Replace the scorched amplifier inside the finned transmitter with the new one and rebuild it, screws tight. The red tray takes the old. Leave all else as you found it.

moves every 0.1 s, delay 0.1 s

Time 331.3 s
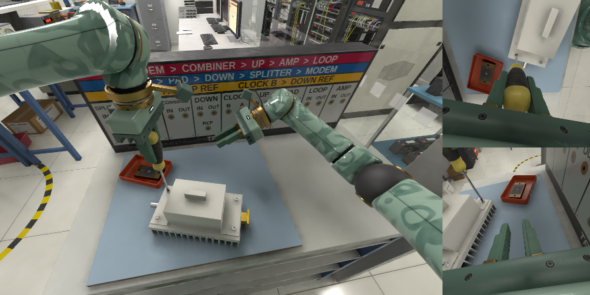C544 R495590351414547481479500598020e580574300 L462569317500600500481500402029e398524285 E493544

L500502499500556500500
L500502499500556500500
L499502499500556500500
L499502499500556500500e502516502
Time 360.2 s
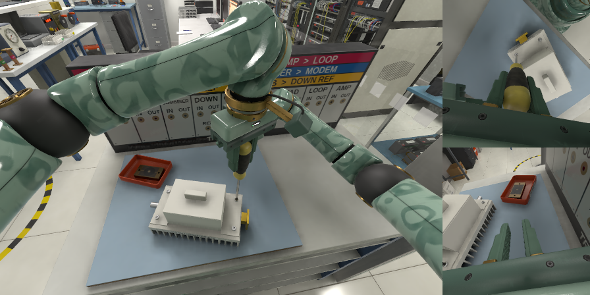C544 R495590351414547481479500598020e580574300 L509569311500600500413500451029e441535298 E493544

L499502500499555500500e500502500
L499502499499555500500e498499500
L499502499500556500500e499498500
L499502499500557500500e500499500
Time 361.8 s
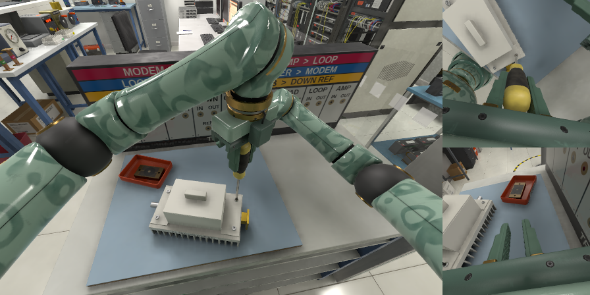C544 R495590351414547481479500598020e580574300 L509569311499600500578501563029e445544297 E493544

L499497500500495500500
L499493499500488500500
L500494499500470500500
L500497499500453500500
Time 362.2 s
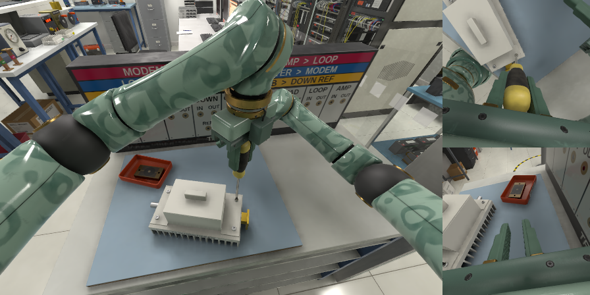C544 R495590351414547481479500598020e580574299 L509568311500600499573501569029e444542297 E493544

L500498500501447500500
L499499500501445501500
L499499500500445501500
L500499500500445500500
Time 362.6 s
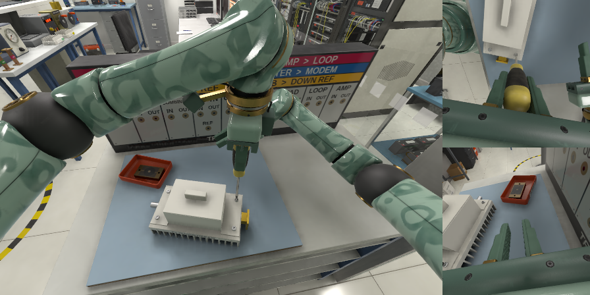C544 R495590351414547481479500598020e580574300 L509567311499600500505500600029e441533298 E493544

L500499499500444500500
L499499499500445500500
L499499500500445500500
L500499500500444501500
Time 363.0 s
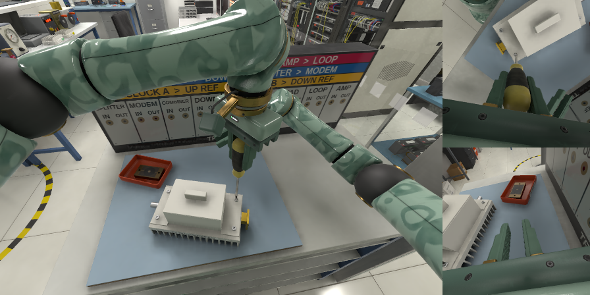C544 R495590351414547481479500598020e580574300 L508567311500600499430500571029e438523296 E493544

L500499500500445501500
L499499499501445501500
L499499500501444501500
L499499500500444501500
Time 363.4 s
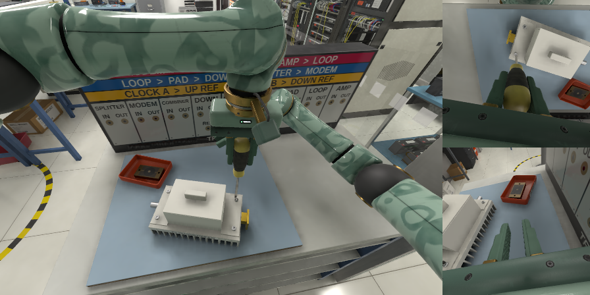C544 R495590351414547481479500598020e580574300 L508567311500600500400500495029e438512294 E493544

L500499499500445500500
L500499500500445500500
L499499500500445501500
L499498499500444501500
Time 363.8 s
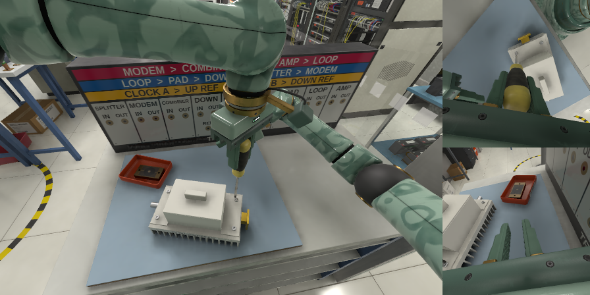C544 R495590351414547481479500598020e580574300 L508567311500600500437500423029e440502290 E493544

L500498499500444501500e507482489
L500499500500445501500e502493495
L500500500500446501500e500499499
L499499500500445500500e499500500
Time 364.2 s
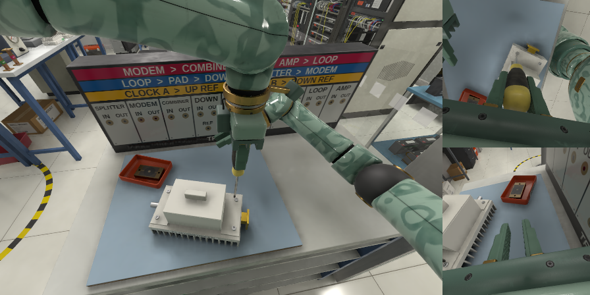C544 R495590351414547481479500598020e580574300 L508567312500600499516499401029e443496286 E493544

L499499500501444500500e499501501
L499499500500445501500e500500500
L500499500500445501500e501500500
L500499499500444501500e500500500
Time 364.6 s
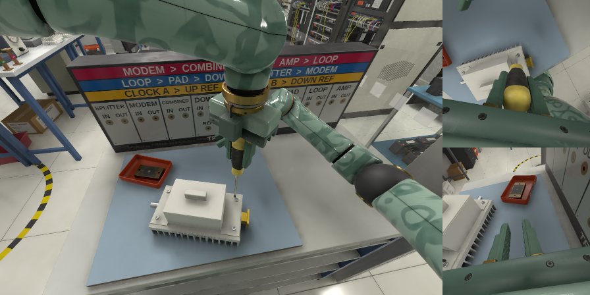C544 R496590351414547481479500598020e580574300 L508567312500600499583500445029e442495286 E493544

L500499499500444500500e499500500
L500499500501445500500e499500500
L499499500500444501500e500500500
L500499500500448501500
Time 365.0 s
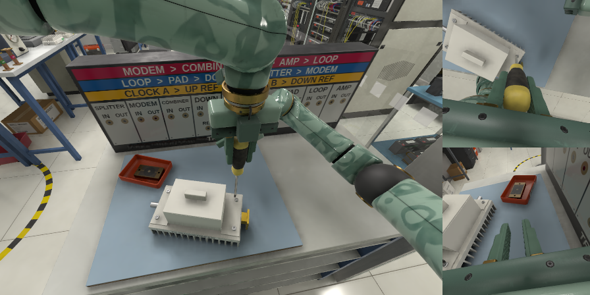C544 R495590350414547481479500598020e580574300 L508566312500600500597500525029e442495286 E493544

L500500500500467500500
L500499499501489500500
hold
L500499499500500500500
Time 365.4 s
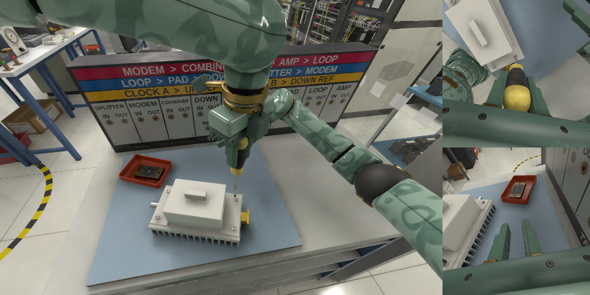C544 R495590351414547481479500598020e580574300 L508566312500600500573500568029e444493284 E493544

hold
L502501497
L503502495
L503503496
L501503498
